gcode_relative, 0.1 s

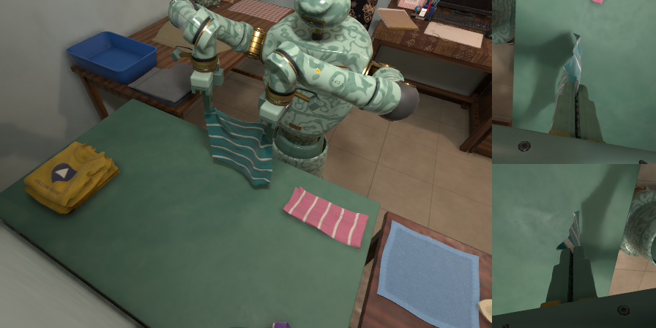R 548 -172 1053, 0 0 -100, -95 -32 0, 2. L 547 33 1037, 1 -6 -100, 100 1 1, 2. Base. Camera 1053 218 1541, -57 -29 -77, -49 87 3

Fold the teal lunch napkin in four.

T1 G91 G1 X-0.3 Y-0.5 Z-0.7 A0.0 B0.0 C-3.6 S5.5
T2 G91 G1 X-0.5 Y-0.1 Z2.9 A0.5 B-0.1 C0.0 S0.0
